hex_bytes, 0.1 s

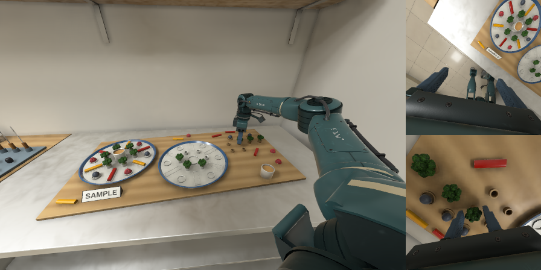R 198 385 610, 1 100 -1, -32 0 -95, 43. L -443 60 195, 0 100 0, 85 0 53, 110. Base. Head -32 31. Camera 429, 0 51 86, 100 0 0

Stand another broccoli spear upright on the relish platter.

800800800800800800A28800800800800800800000800800800800800
